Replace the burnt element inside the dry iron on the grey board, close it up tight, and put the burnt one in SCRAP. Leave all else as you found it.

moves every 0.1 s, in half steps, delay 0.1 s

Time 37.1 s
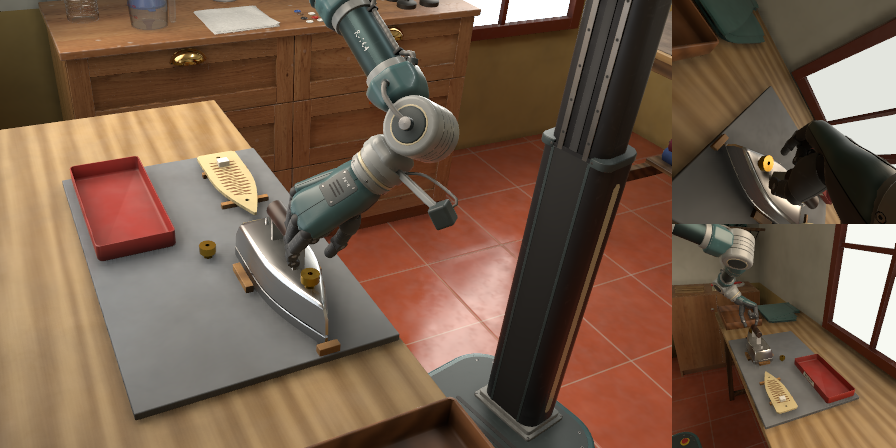C534 R501633434482593533412500452022t515521625i516573626m506544574r490540566l479539560e499544494

R503500500
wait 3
R503504500500494500500t500501500i500498500
R503510500500486500500
R503518500500478500500e496512515
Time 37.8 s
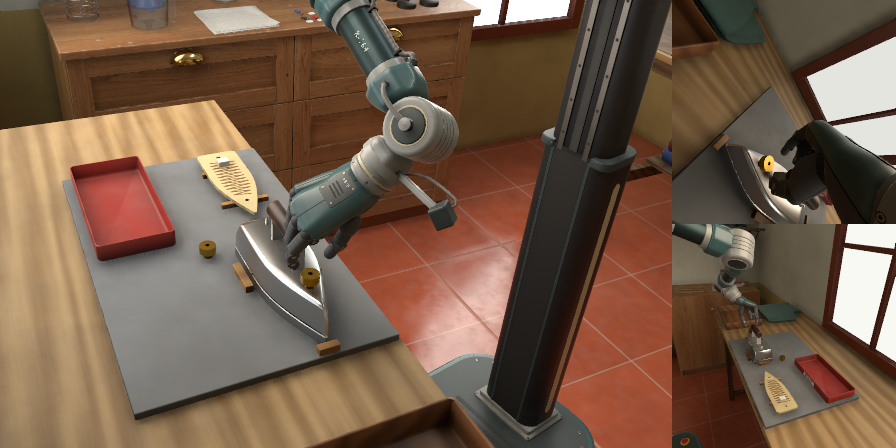C534 R501634434481593533414500450022t515522625i516572626m506544574r490540566l479539560e499544495

R504522499498472501500i499500500e495522524
R504526499500478500500e499528526
R503524500500486500500e503526518
R502518499e505522514
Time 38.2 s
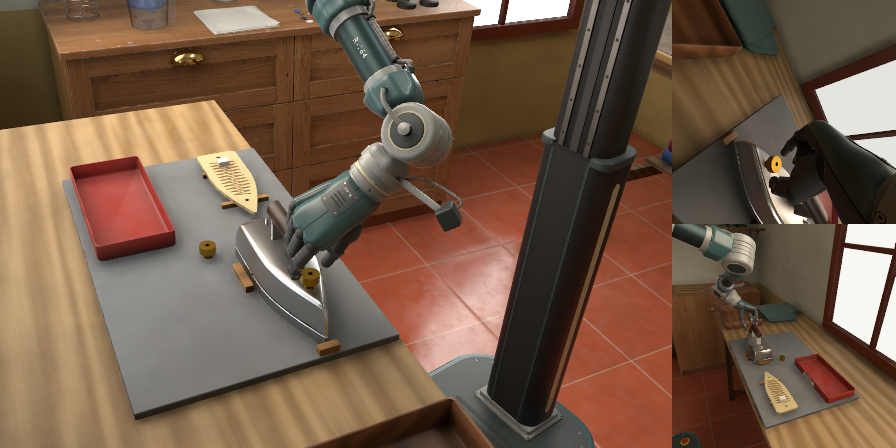C534 R501638434476593530423501436021t516522625i515572626m506544574r490540566l479539560e499549499

R502512499e504518509
Re502510506
hold
hold
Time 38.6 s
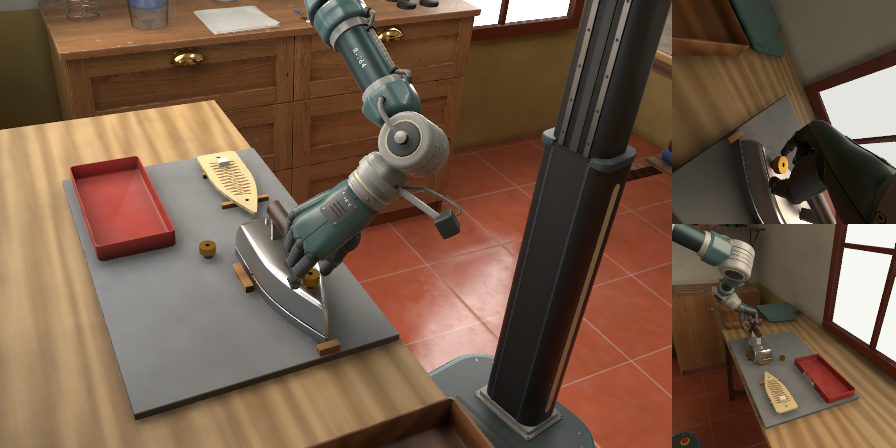C534 R501641434476593529424500435021t516522625i515572626m506544574r490540566l479539560e499552500

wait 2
R504498499
Rt499503500i500496500
R504496499t499509500i500491500
R503498500t500512500i501487500
Rt500505500i500494500
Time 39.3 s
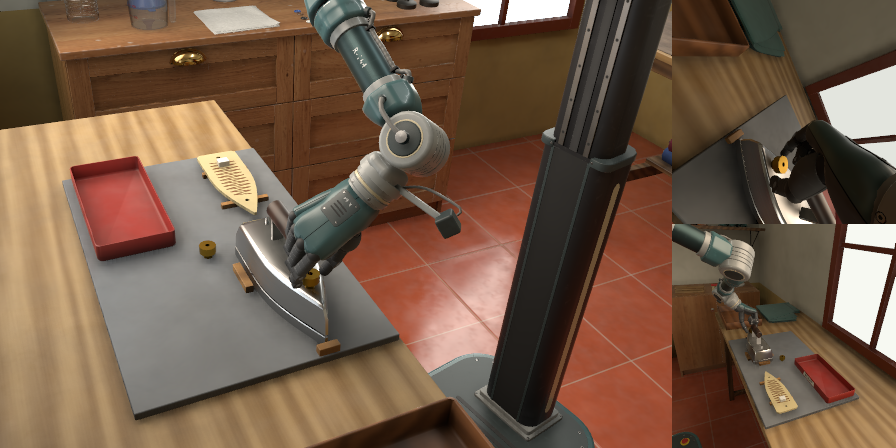C534 R501640434476593529424500435013t515527625i515567626m506544574r490540566l479539560e499552500

Rt501510496i502487495m500500499r500500499l500500499
R504500502t503528488i505470486m500500497r500500497l500500498
Rt506542477i509457474l501500497
Rt506543475i508456472m500500497r500500497
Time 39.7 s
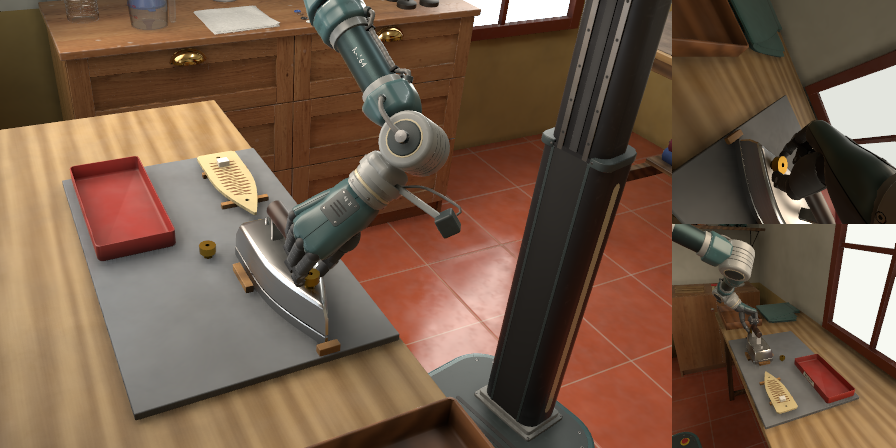C534 R501640434476593529424500435008t515531624i517564625m506544572r490540564l479539558e499552500

Rt507544474i508455471m500500497r500500497l501501497
Rt507543475m500500497
Ri510453471m500500497r500500497l500500498
Rt507541476m500500497r500501497l500500498
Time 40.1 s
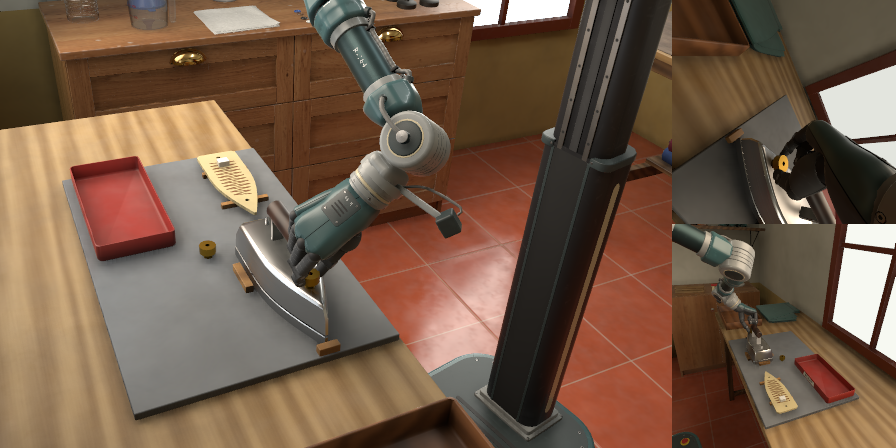C534 R501641434476593529424500435006t514534623i515566625m506544568r490540560l479540555e499552500

R502498499500498500500
R502498499500490500500m500500497r500501498l500501498
R503498500500482500500
R501498502500478500500
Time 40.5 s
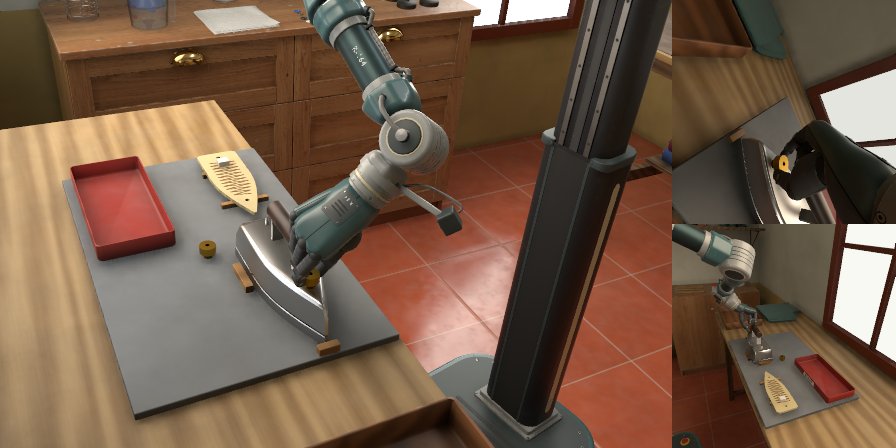C534 R501641434474593527429500430006t515534623i515566625m506544564r490541557l479540552e498551501

R503498500500476500500m500501498r499501499l500501499e487496522
R503498500500476500500e489504528
R502498499500476500500
R502498499t504540477r500501499l500501499
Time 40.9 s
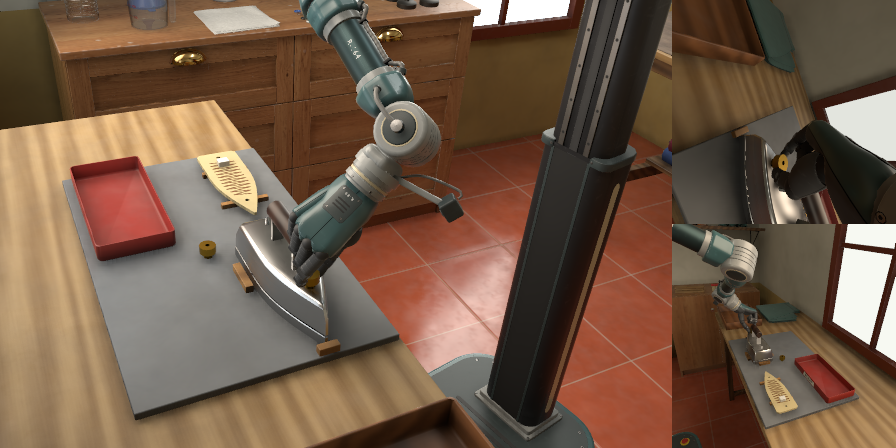C534 R501640435470593523441501419006t518534623i515566625m506545562r490542557l478541551e496551506

R503498498498494501500
hold
hold
R503498498500488500500t501540477r500501500
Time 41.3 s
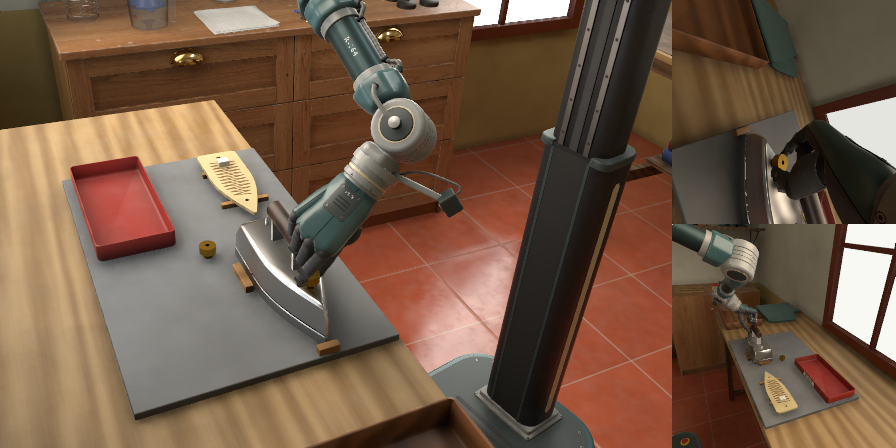C534 R501640435469593521443500418006t519535623i515566625m506545562r490542556l478542551e495551507

R503498498500478500500
R503498498500482500500
hold
Rt499538478i511451470
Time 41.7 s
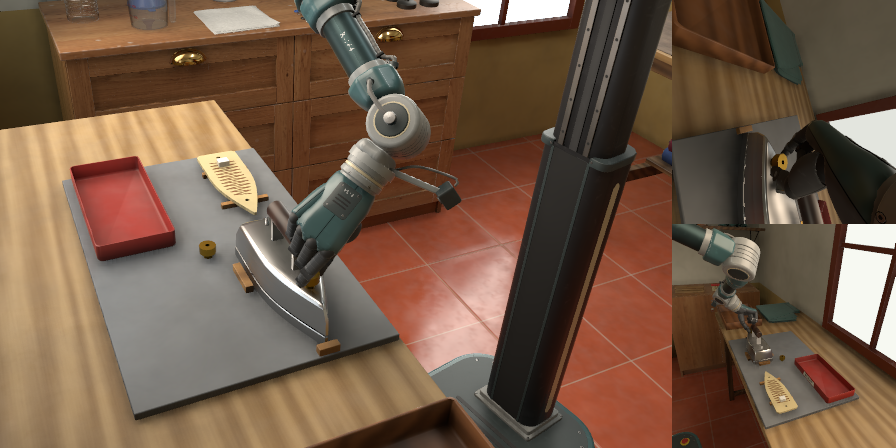C534 R501640435467593519452501412006t520535623i515566625m506545562r490543556l478542551e494549508

hold
hold
R502498496497486500500t498538478i511451469
R503498498497476500500
R503498498498482501500
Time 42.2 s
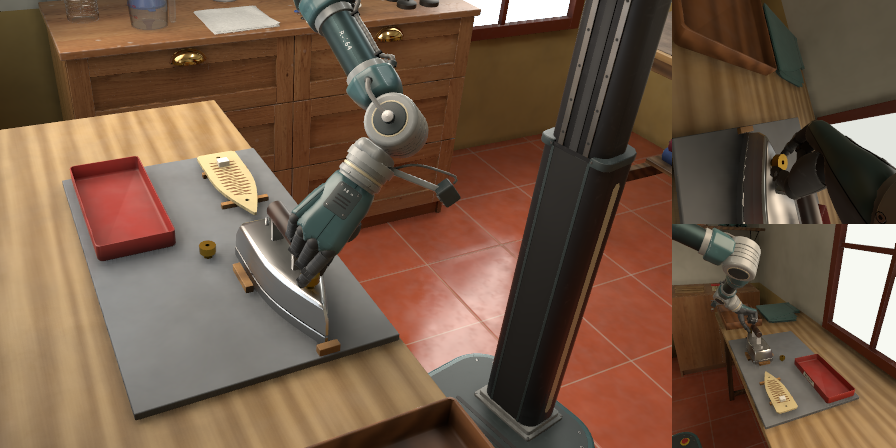C534 R501640435466593516458500409006t521536622i515567625m506545562r490543556l478542551e493548510

Rt496538479
hold
hold
R502498496498486501500t494537479
R502498496498476501500
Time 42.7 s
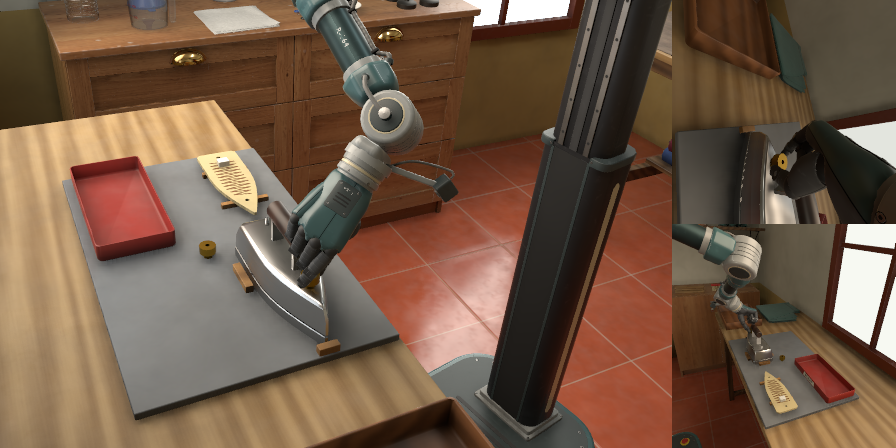C534 R501640435465593515461500408005t521536622i515567625m506545562r490543556l478542551e492548511

R502498496499480498500i510450468
hold
hold
R502498496498486501500t493537479
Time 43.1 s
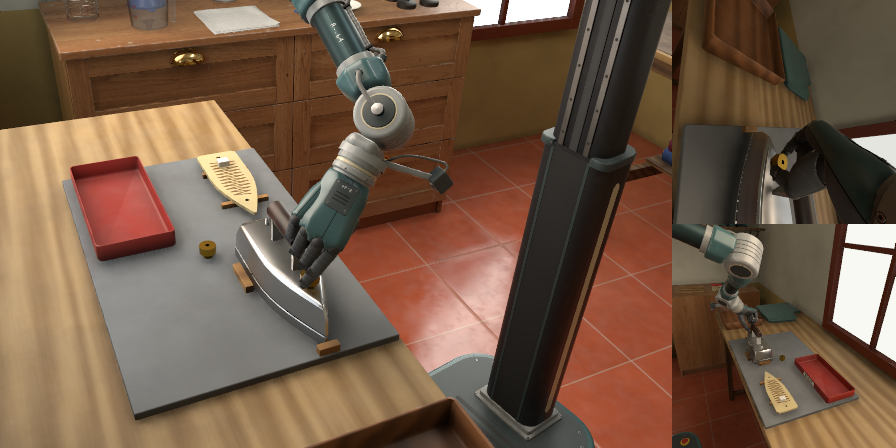C534 R501640435465593511471501404006t521536622i515567625m506545562r490543556l478542551e491547512

R502498496498476501500e490484507
R502498496498480501500
hold
hold
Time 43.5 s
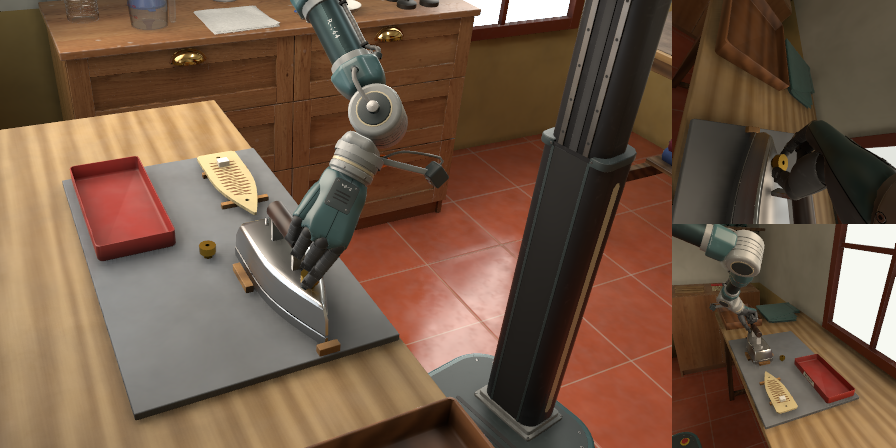C534 R501641435463593507482500402007t513534623i516566625m506545562r490543556l478542551e490545513

R497496500t504540477i508452470
R497496500t504533485i505463481
R503494498t502512496i501486496
R509494496501504502500t501500500i499501500
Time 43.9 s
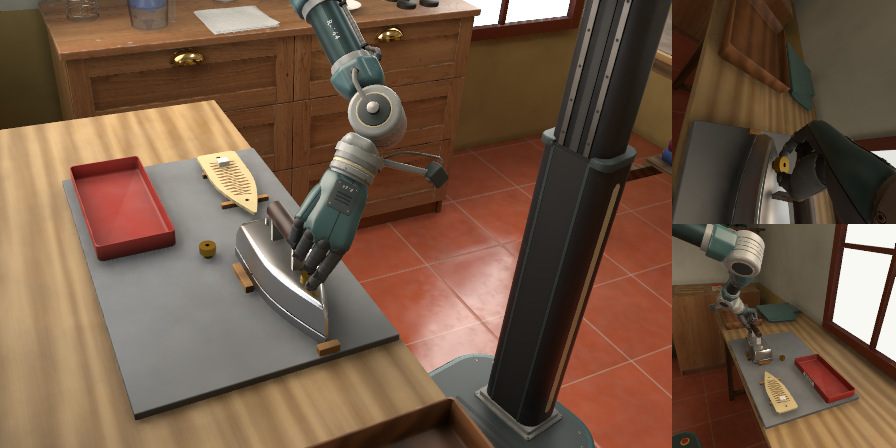C534 R501641434464593506482499402007t508532623i517563624m506545562r490543556l478542551e490545513

R510496497501514502500t501500500i499503500
R508496497503526500500t502500499i500503500
R508496497502532499500t502499499i500502500
R505498496500532500500t503494500i500506501m500499502r500499501l500499501e515512479
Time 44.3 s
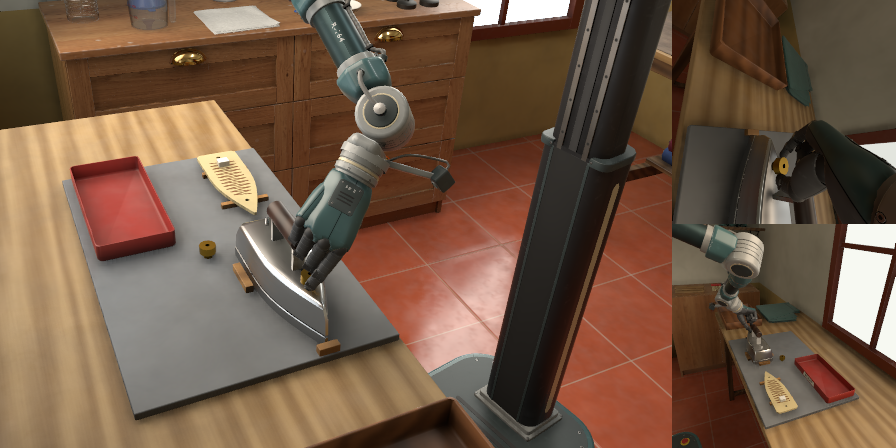C534 R502640434464593510473500404012t508530623i516567624m506545562r490543556l478542551e491547512

R502500499500520500500t504490501i499508501m500499506r500500503l501497503
R500502500501508502500t504493501i499506501r500499505l500499504
Rt503497501i499501500m500500506r500497505l501498504
Rt502500501i499498500m500500506r500498505l501499505
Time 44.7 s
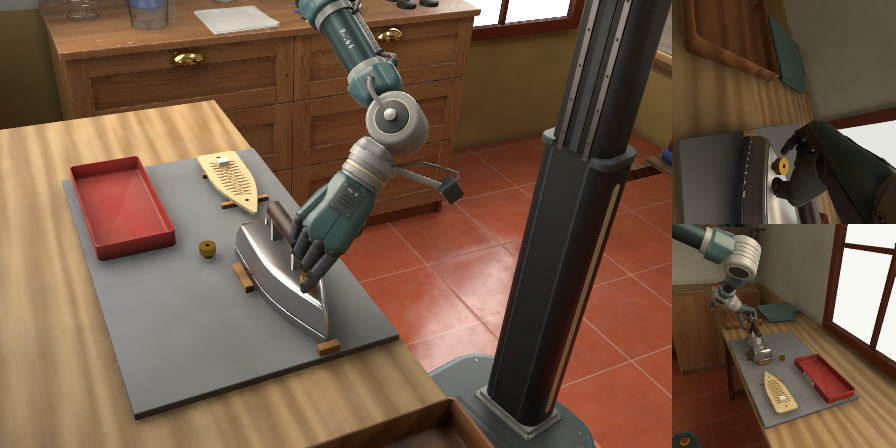C534 R502640434466593515459500409023t513521624i516574625m506544568r490542560l478540554e493548509

Rr500499504
Rt501500500m500500503
Rr500500502l500500502
hold
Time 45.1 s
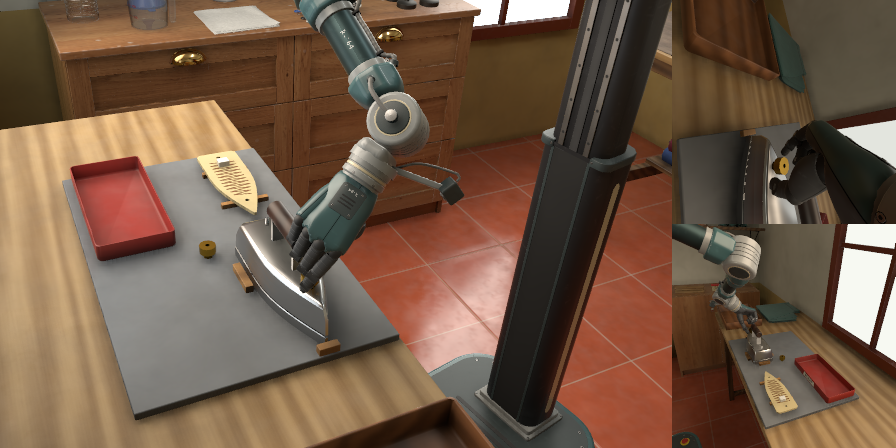C534 R502640434466593515459500409022t515521624i515573625m506544574r490540565l479539559e493548509

R499498498r500500501
R481500491
R463502483
R461502477
R471500474
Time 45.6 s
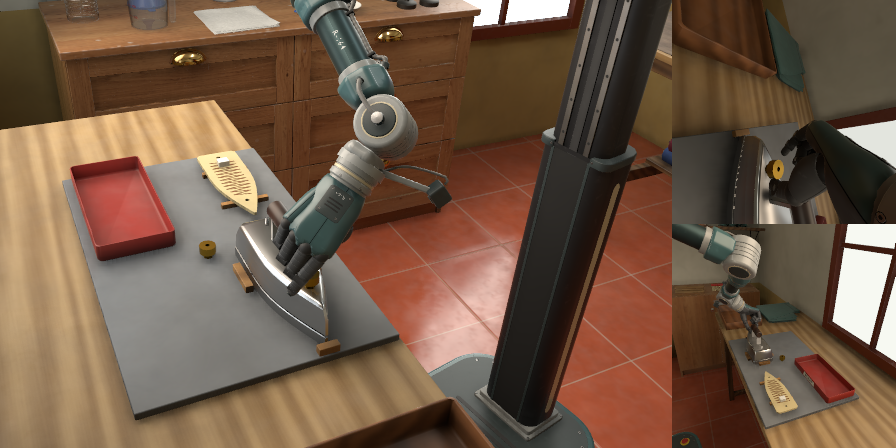C534 R496641431466593516459500409025t514518625i515573625m506544574r490540566l479539560e493548508

R489498468t501504500
R507498465t502506500m500500501
R526498471t503507500e513502473
R540498483t506507500e511500477
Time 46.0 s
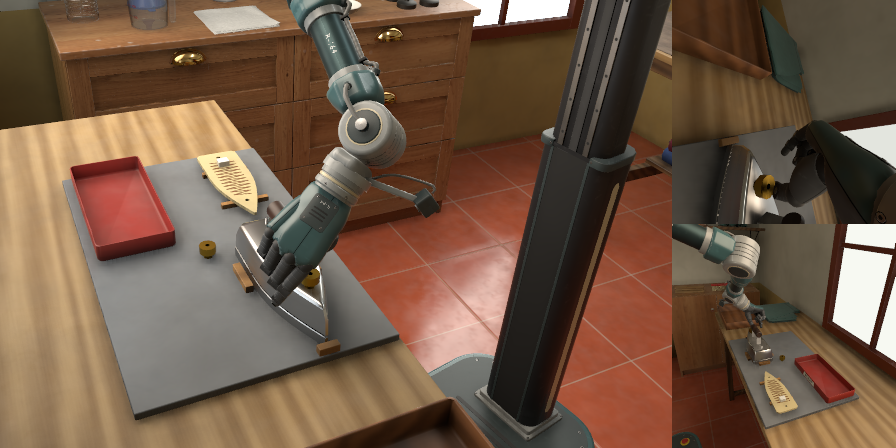C534 R494640426465592516459500409022t509521624i515573625m506544574r490540566l479539560e495548504

R545500497t509504500
R543502511t510498500
R529502523t508493501
R514502532t504492501
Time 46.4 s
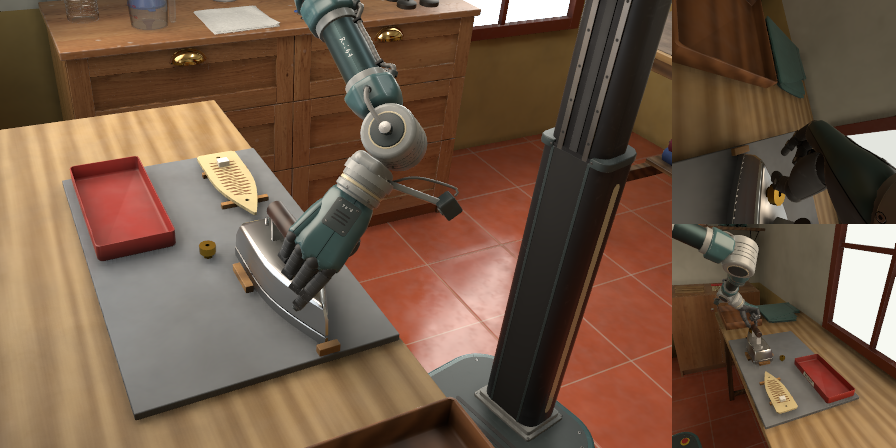C534 R502640426466593515459500409017t519527623i515573625m506544574r490540566l479539560e496549503

R496500528t499494501
R485500523t496494501
R477498512t494496501
R470500507t492497500
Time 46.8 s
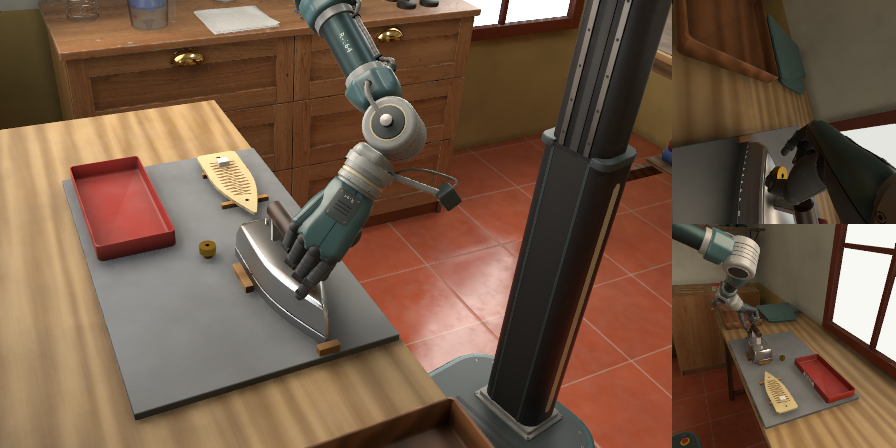C534 R500640431466593515459500409025t521518625i515572625m507544574r490540566l479539560e494548508

R468500494t492501500
R471498481t494505499
R490498470t497505499e508494477
R510498466t499505499
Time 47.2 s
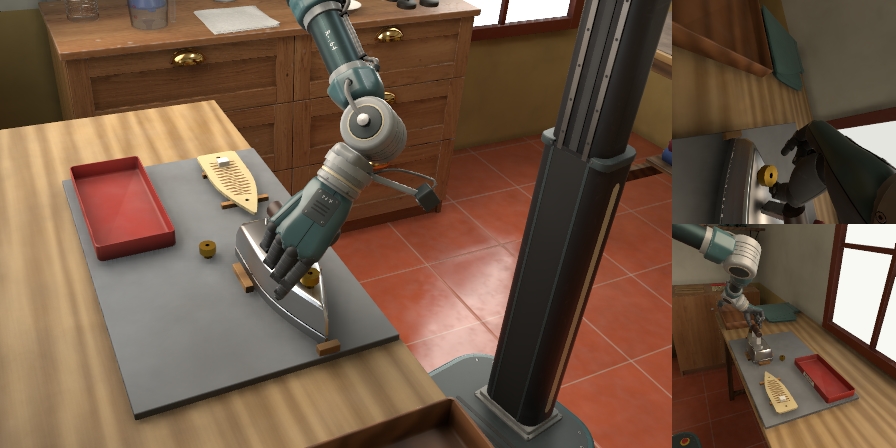C534 R494640429466593516459500409025t511519624i515572625m506544574r490540566l479539560e494547507

R527498473t501504500
R535498484t505504500
R540500498t508502501
R540502510t510498501
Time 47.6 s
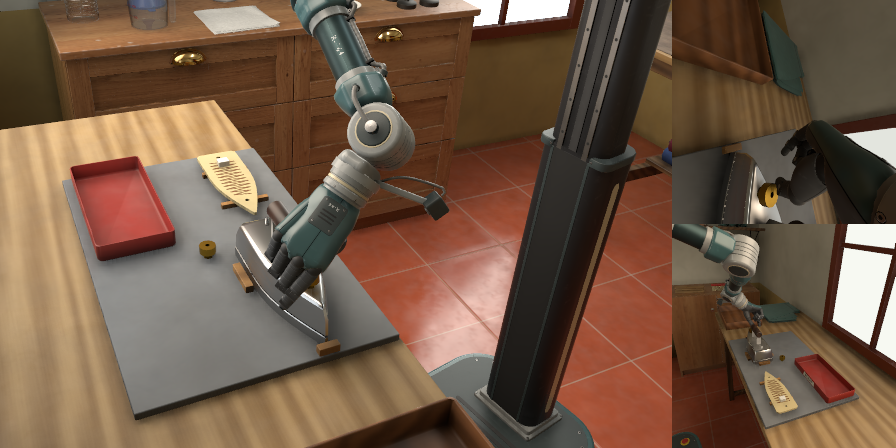C534 R498640424465593515459500409015t508528623i515572625m507544574r490540566l479539560e496548503

R532502524t510494502
R516504533t508490502
R498504534t504488502
R483502527t499489502e487492517
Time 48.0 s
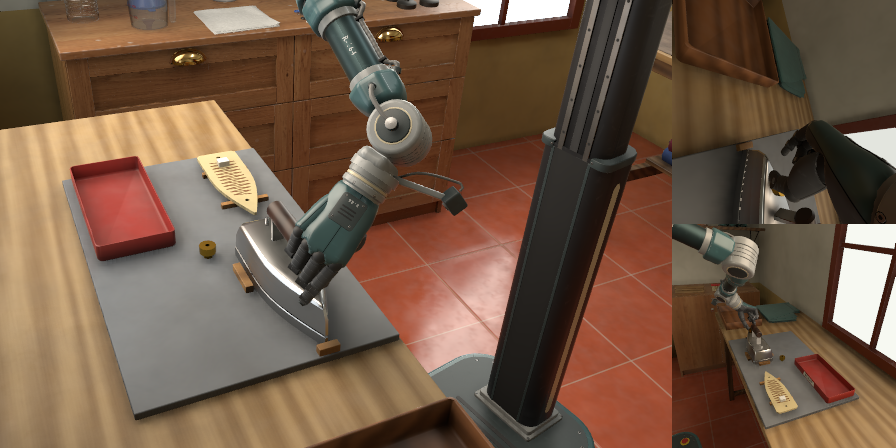C534 R502640429466593515459500409020t521523624i515572625m506544574r490540566l479539560e495549506

R475500516t497493501
R470500507t494495500
R469500495t493500500
R473498483t493504499
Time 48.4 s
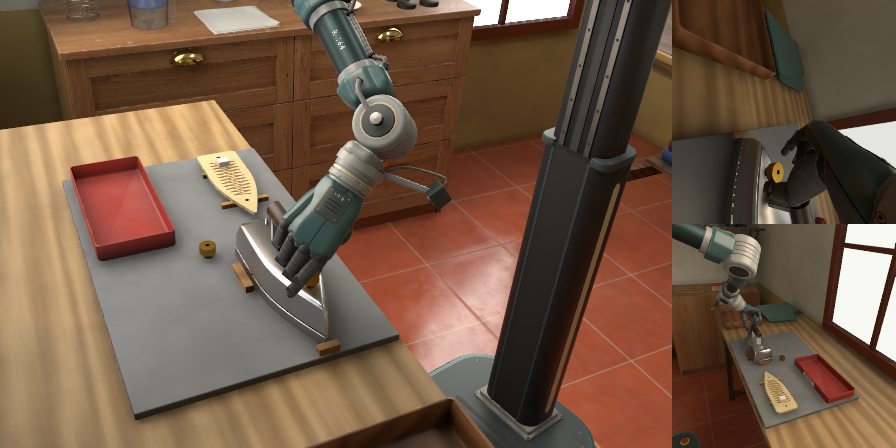C534 R496640431466593516459500409029t517514625i515572625m506544574r490540566l479539560e493547508

R490498470t496505499
R508496464t498507499
R527498473t501507500
R538498484t505507500e512502479
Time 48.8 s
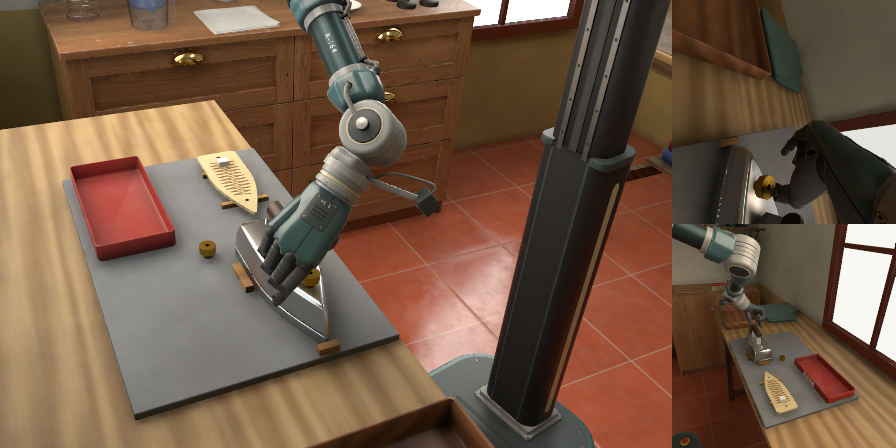C534 R495640426465592516459500409024t507519624i515572625m506544574r490540566l479539560e495548504

R543500498t508505500
R542502509t510500501
R532504524t510495502
R516504533t508491502
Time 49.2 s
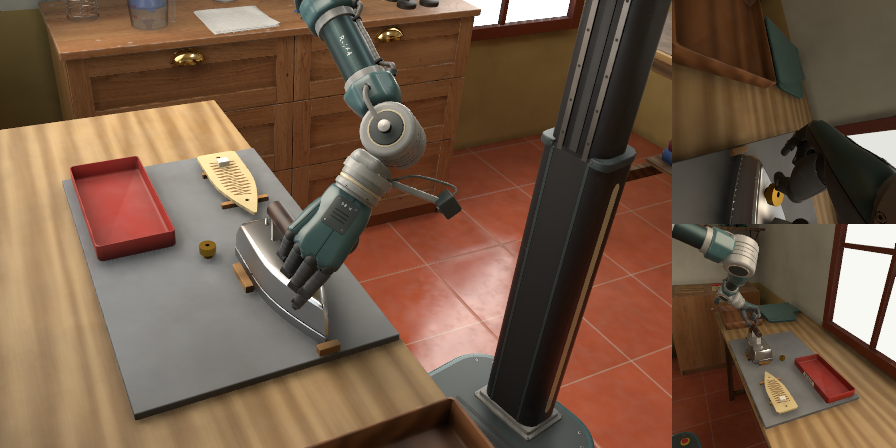C534 R502640425465593515459500409013t516531623i515572625m507544574r490540566l479539560e496548503

R498502534t504489502
R483502527t499489502
R476502518t496493501
R472502509t493495500
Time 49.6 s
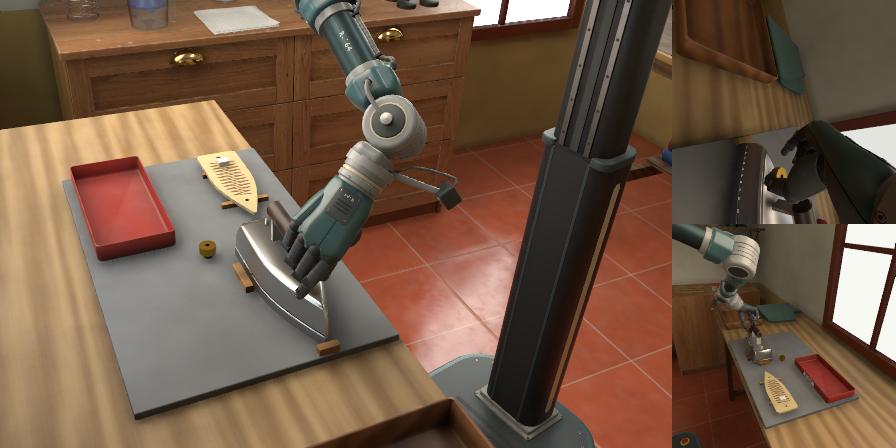C534 R500640431466593515459500409026t523518625i515572625m506544574r490540566l479539560e494548508

R468500494t492499500e496490498
R471498481t492503499e501490487
R487498469t494506499
R508498467t498508499
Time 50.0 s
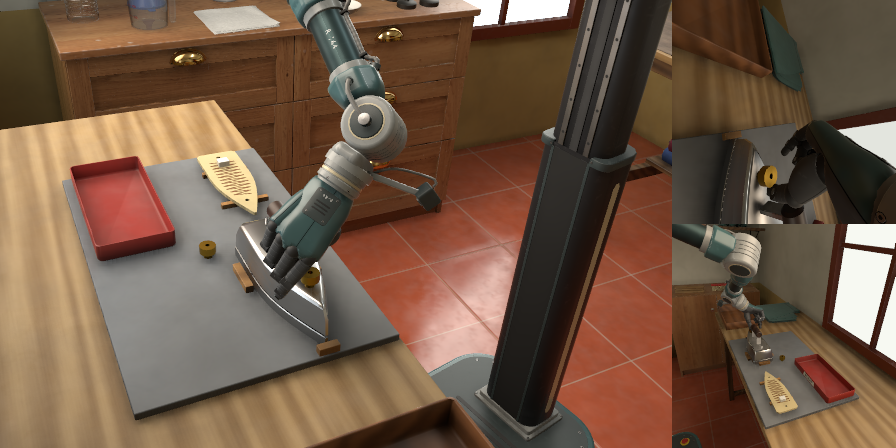C534 R494640428466593516459500409029t512514625i515572625m506544574r490540566l479539560e494547506

R527498473t501508499
R538498484t505508500
R543500498t508506500
R542502509t510500501
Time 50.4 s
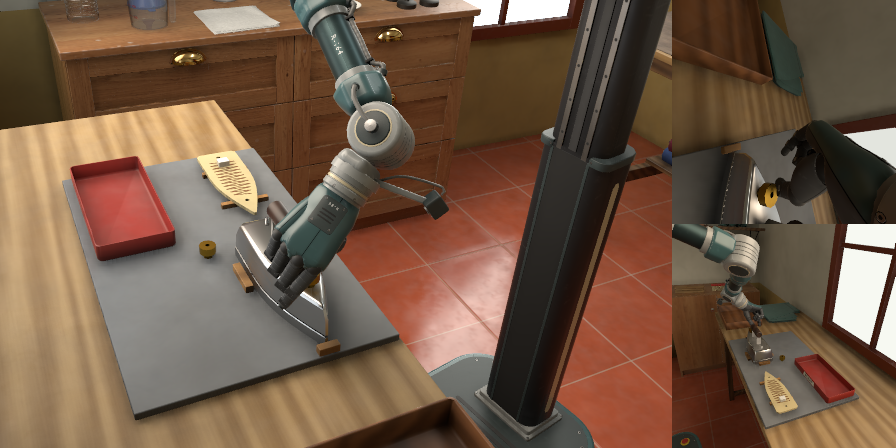C534 R498639424465593515459500409015t508529622i515572625m506544574r490540566l479539560e496548503

R529502523t510495502
R516504535t507492502e492498516
R504502546t503490502
R496502548t499489502
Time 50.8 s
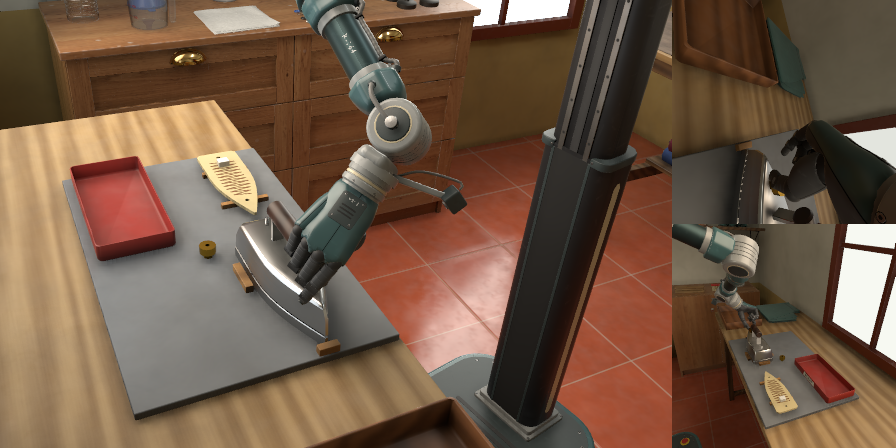C534 R502640428466593515459500409014t521529623i515572625m507544574r490540566l479539560e495548504

R495502534t496490501
Rt496498500
R506500501t496501499
Rt497503500
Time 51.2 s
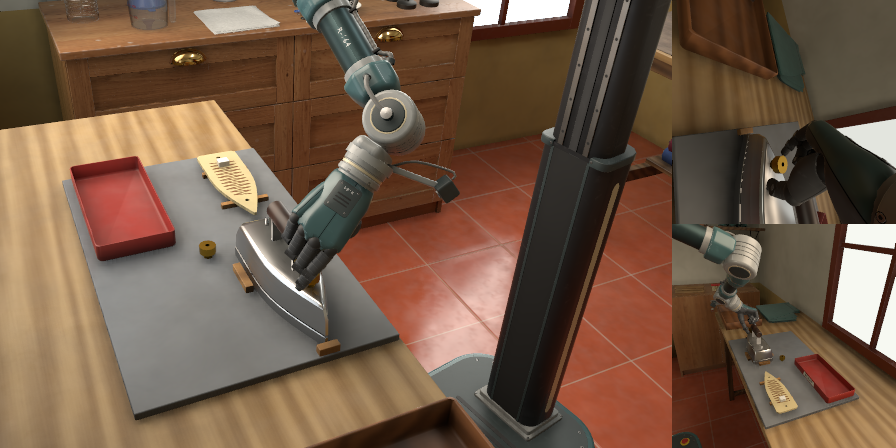C534 R501640434466593515459500409024t516519625i515572625m506544574r490540566l479539560e493548509

Rt499502500
hold
hold
hold
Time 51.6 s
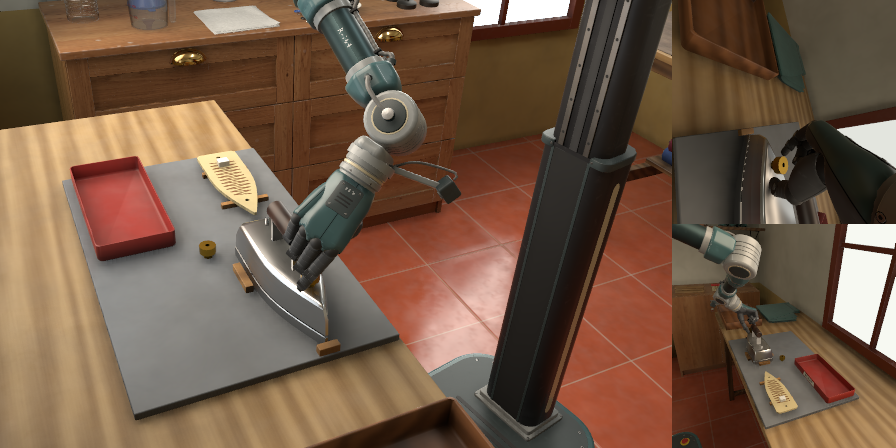C534 R501640434466593515459500409022t515521625i515572625m506544574r490540566l479539560e493548509

R496500488
R489500478
R481500484
R476498495
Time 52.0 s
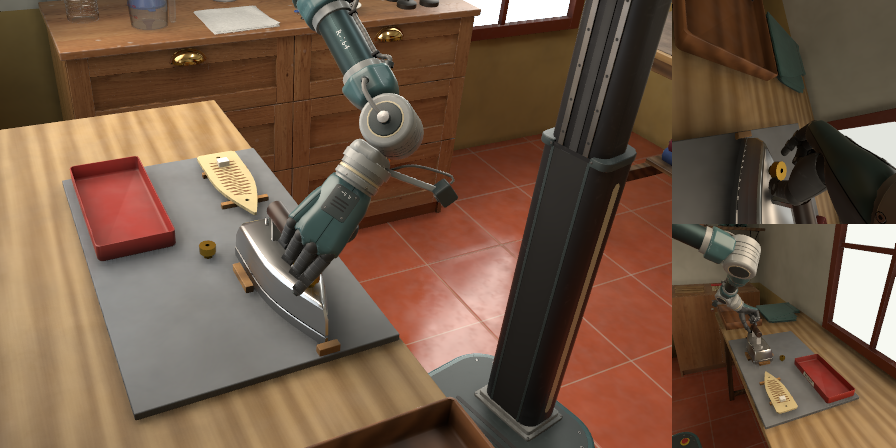C534 R499640431466593516459500409025t516518625i515572625m506544574r490540566l479539560e494548508

R470498493
R471498481t499506499e500492490
R486498468t499507499e506494478
R506496464t500508499e511500472
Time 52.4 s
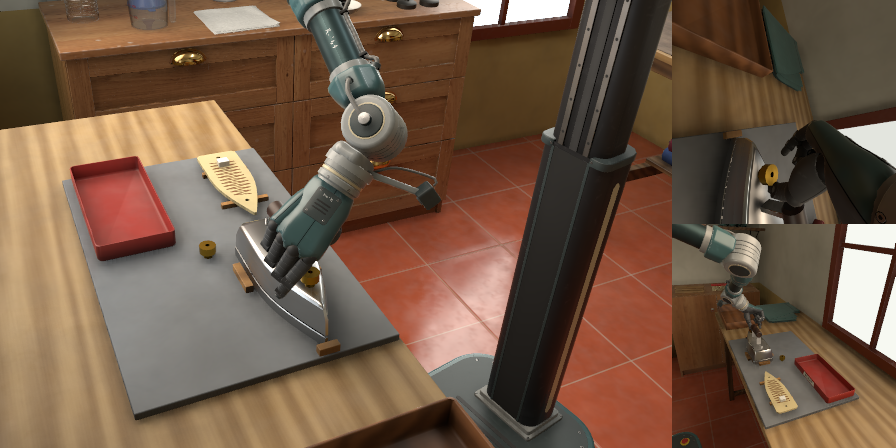C534 R494640429466593516459500409026t513518625i515572625m506544574r490540566l479539560e494547506

R525496469e514504475
R537498483t505506499
R543500498t507503500
R540500510t508498501e504518509
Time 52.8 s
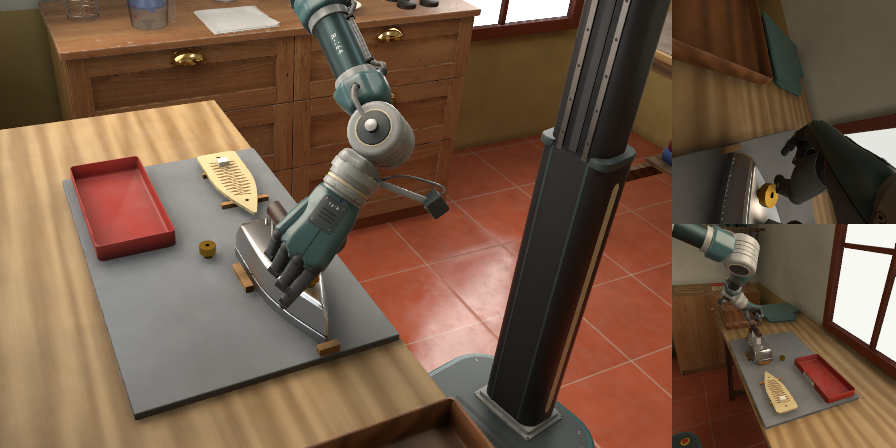C534 R498639424465593515459500409013t511530622i515572625m507544574r490540566l479539560e496547503

R527502523t507493502e499524526
R511502532t504491502e494518532
R496502532t501490502
R483500525t497491501
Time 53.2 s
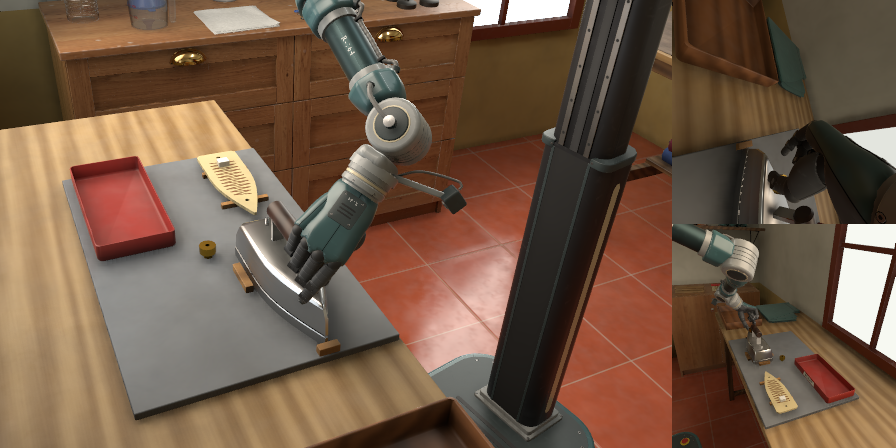C534 R502640429466593515459500409018t522525624i515572625m507544574r490540566l479539560e495551508

R475500516t494492501
R469500508t492494501
R465500496t492499500
R470498483t493503499
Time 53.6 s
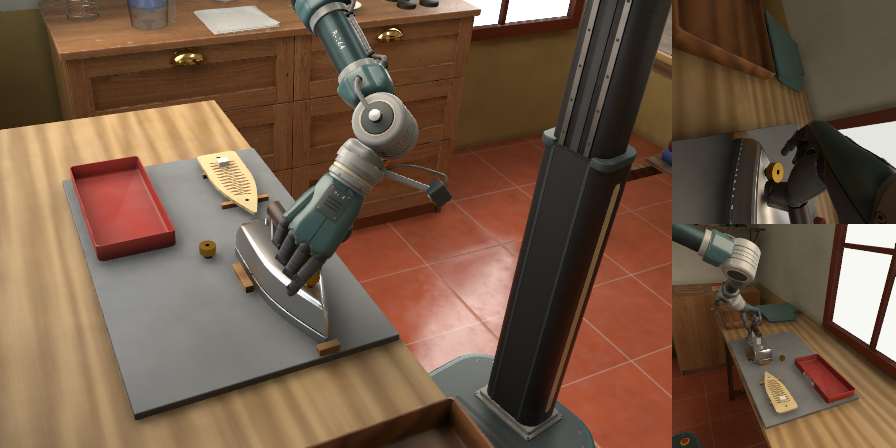C534 R496640431466593516459500409028t516515625i515572625m507544574r490540566l479539560e493550510

R489498471t496504499
R510498466t498505500
R525498474t501504500e513502473
R537498486t505506500e510502480
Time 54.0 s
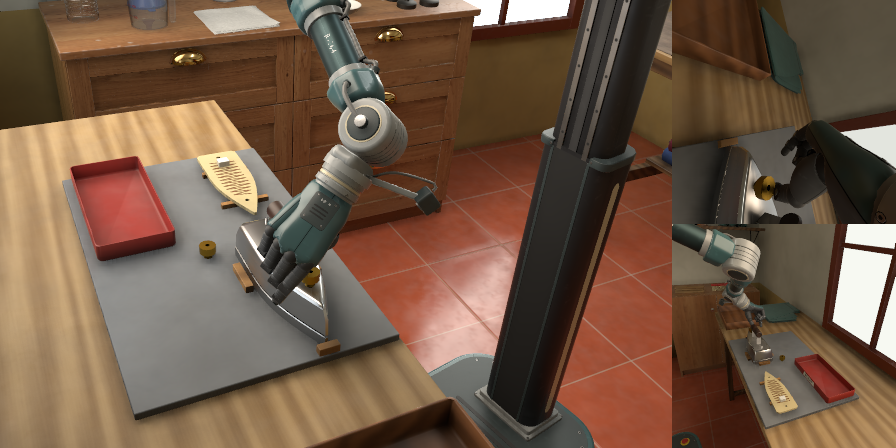C534 R494640426466593516459500409026t508518624i515572625m506544574r490540566l479539560e495550507

R542500499t509504500e507504490
R540502510t510500501
R531502525t511494502
R516504533t508490502
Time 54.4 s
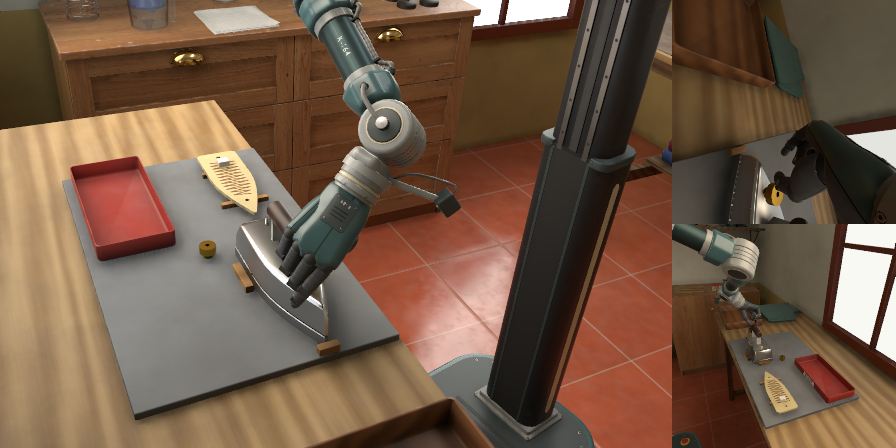C534 R501639426466593515459500409012t516531623i515572625m506544574r490540566l479539560e496550505

R498504534t504487502
R483502527t499488501
R476502518t497492501
R472500506t495497500
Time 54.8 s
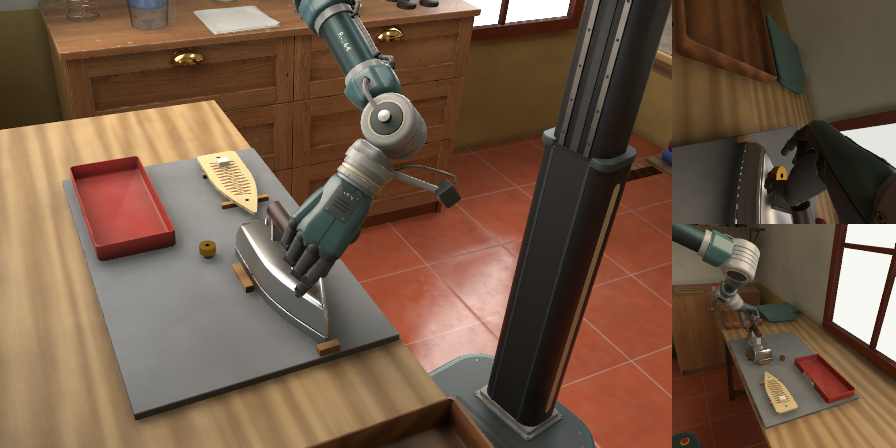C534 R500639431466593515459500409026t521517625i515572625m506544574r490540566l479539560e494550509

R472500493t495501500
R477498482t496503500
R491498472t497504500e506494478
R508498467t499505500e512498469
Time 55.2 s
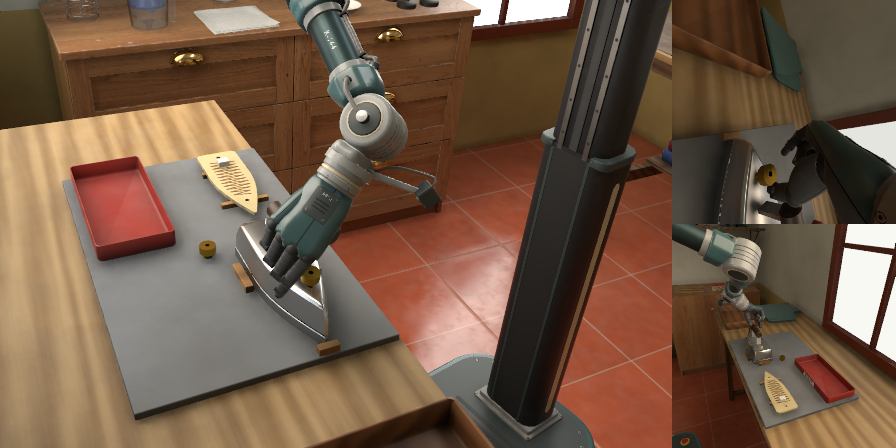C534 R494639429466593516459500409027t515517625i515572625m506544574r490540566l479539560e493550510

R524498475e514502475
R537500486t504505499
R540500498t507505500
R542502509t510501500
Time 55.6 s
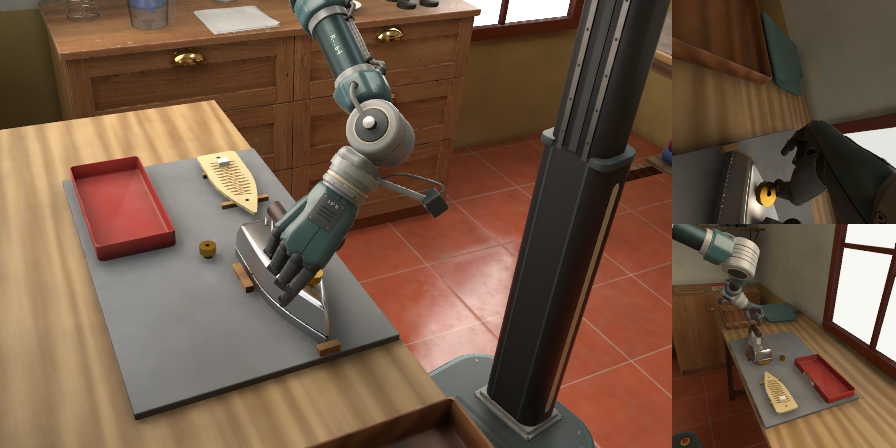C534 R498639425465593515459500409017t510526623i515572625m506544574r490540566l479539560e496550505

R529502523t509496501
R515502534t506493501
R502502543t502493501
R496504545t498494501
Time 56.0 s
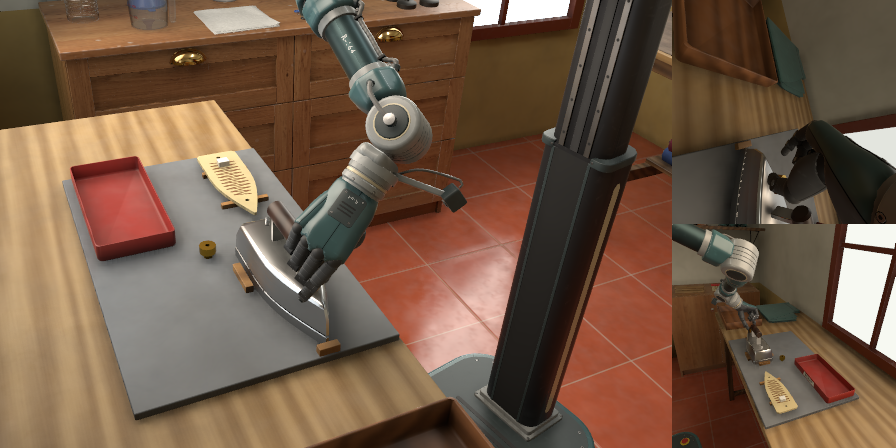C534 R502639430466593515459500409021t520522624i515572625m506544574r490540566l479539560e495551509

R497502530t497496501e489494518
R501500512t496500500
hold
Rt498502500
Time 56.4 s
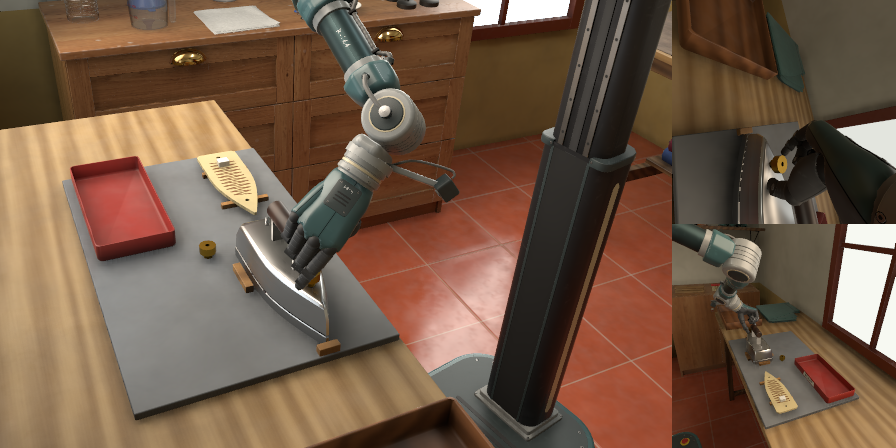C534 R501640434466593515459500409023t516520625i515572625m506544574r490540566l479539560e493550511

hold
Rt499501500
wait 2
Rt500503500i500497500
Rt500505500i500492500
Rt500505500i500490500
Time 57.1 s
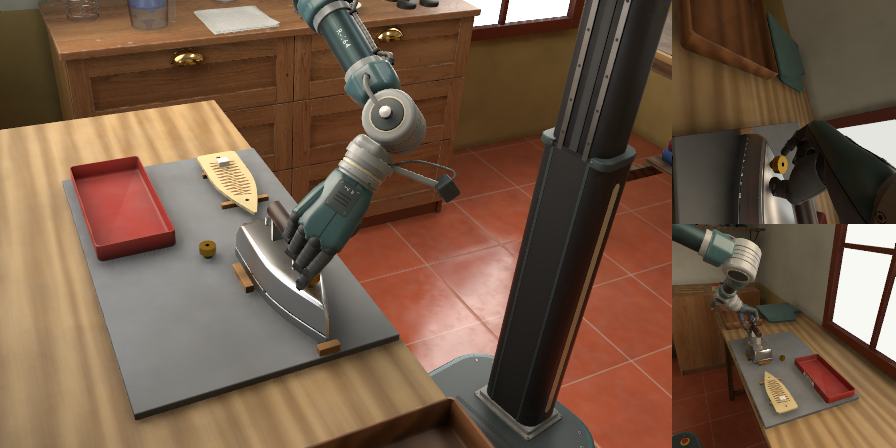C534 R501640434466593516459500409020t515523625i515571625m507544574r490540566l479539560e493550511

Rt500505500i500495500
Rt500505500i500499500
Rt500505500
Rt500503499i501494499m500500499
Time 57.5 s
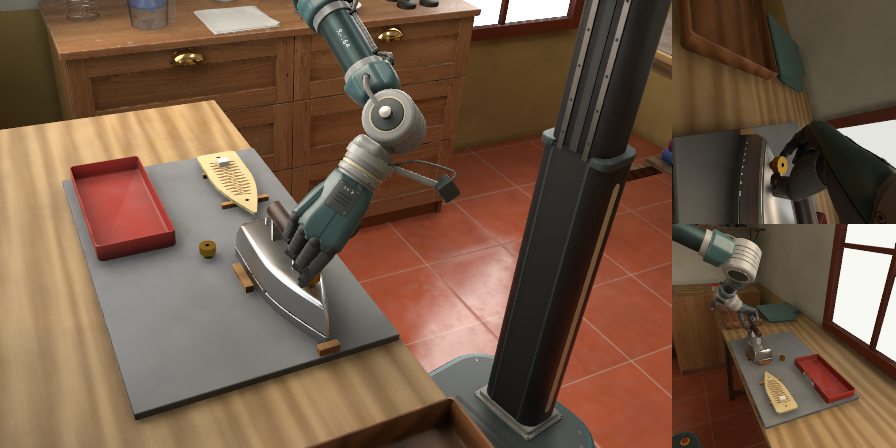C534 R501640434466593515459500409012t515528625i515566626m507544574r490540566l479539560e493550511

Rt501507498i502489497m500500497r500500498l500501498
Rt501511497i502484496r500500497l501500497
Rt501512497i502486496m500500497l501501497
Rt501513496i502486496m500500497r500500497l501501497
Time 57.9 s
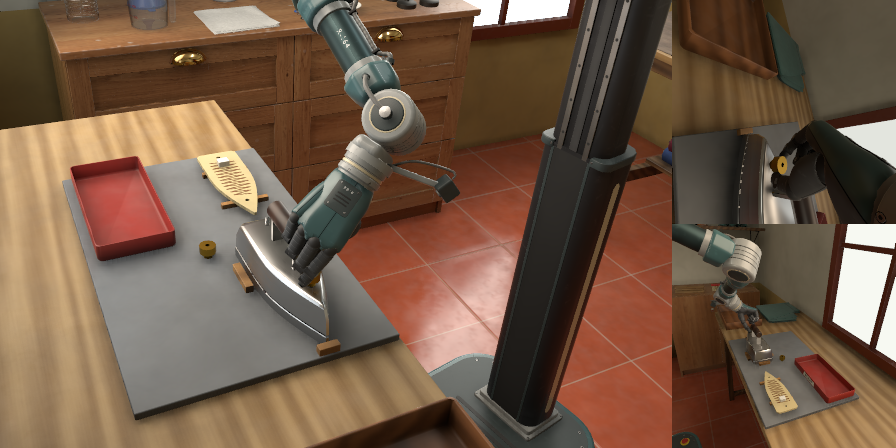C534 R501640434466593516459500409010t515528624i515564625m507544572r490540563l479539557e493550511

R506498501500498500500m500500497r500500497
R506498501500496500500t501514496i502486496m500500497l500500498
R504498502500490500500t502514496i503484495m500500497r500500497l500500498
R504498502500484500500t502515495i503482494m500500497l500500498
